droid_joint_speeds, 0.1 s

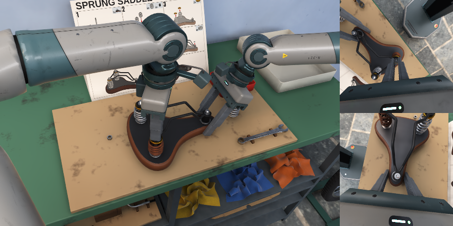R joints 109 45 -113 109 -66 56 -35, 578 -142 34, 0 42 -91, 100 0 0, 54. L joints 114 21 -98 107 112 -85 -38, 519 30 130, 0 0 -100, -85 52 0, 12. Torso joints 590. Base. Camera 109 207 676, 61 -31 -73, -38 -92 8

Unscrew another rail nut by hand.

[0.00, 0.00, 0.00, 0.00, 0.00, 0.00, 0.00, 0.66, 0.19, -0.03, -0.24, 0.01, 0.13, 0.21, 1.91, 1.00, 0.000, 0.000, 0.000, 0.00]
